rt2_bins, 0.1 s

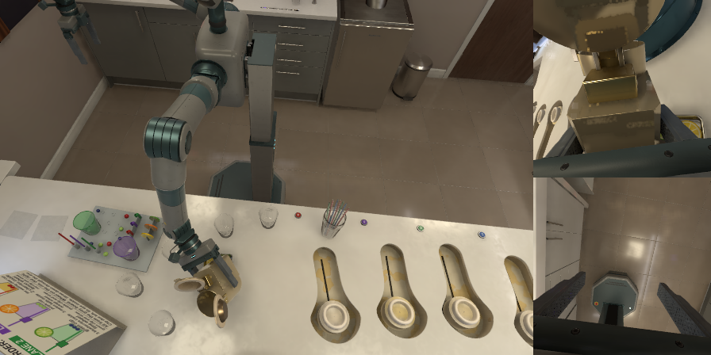R 621 2 396, 0 0 -100, 0 -100 0, 128. L -67 853 142, -60 54 -59, 79 29 -54, 86. Base. Camera -222 1100 1202, 4 -55 -83, -100 -9 1

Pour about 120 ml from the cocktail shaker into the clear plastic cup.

0 128 128 128 128 128 128 0 140 129 131 121 129 114 104 128 128 128
